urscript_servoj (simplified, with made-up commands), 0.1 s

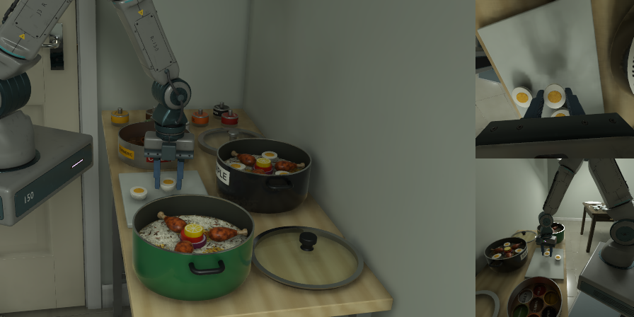R joints 1 29 25 131 -29 25 -62, 409 133 49, 0 0 -100, 94 34 0, 39. Torso joints 510. Base. Camera 885 -1059 668, -23 89 -39, 96 28 7
servoj([0.0156, 0.5095, 0.4356, 2.2813, -0.5018, 0.4438, -1.0874])
rq_move(165)
set_torso([0.510])
set_base([0.000, 0.000, 0.0000])

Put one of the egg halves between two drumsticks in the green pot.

servoj([0.1553, 0.4419, 0.5136, 2.2374, -0.4124, 0.5552, -1.2018])
rq_move(171)
set_base([0.000, 0.000, 0.0001])
